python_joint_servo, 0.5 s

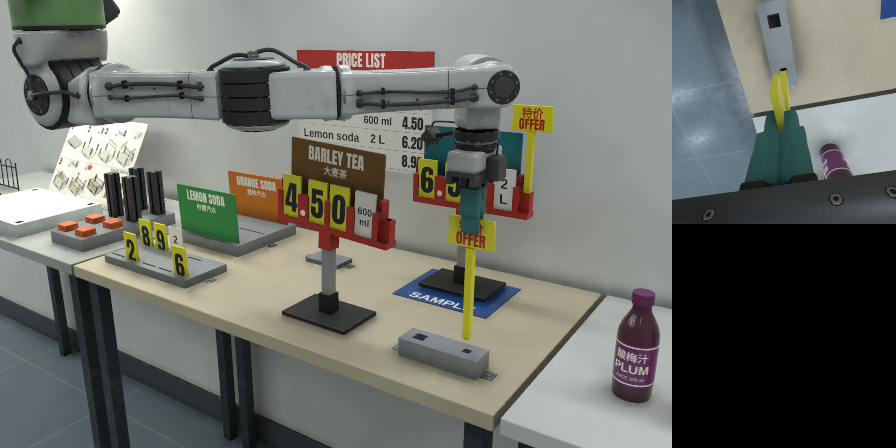R joints 81 91 -90 42 -89 91 -135, 694 -551 1078, 0 0 -100, 100 9 0, 4. Torso joints 487. Base. Camera -177 -1060 1389, 70 65 -30, 67 -74 -2
arm.servo_j([1.421, 1.593, -1.571, 0.726, -1.553, 1.584, -2.354])
arm.gripper.move(0.004)
torso.move(0.487)
base.move(0.000, 0.000, 0.000)

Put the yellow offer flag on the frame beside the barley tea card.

arm.servo_j([1.461, 1.738, -1.500, 0.926, -1.458, 1.740, -2.179])
arm.gripper.move(0.000)
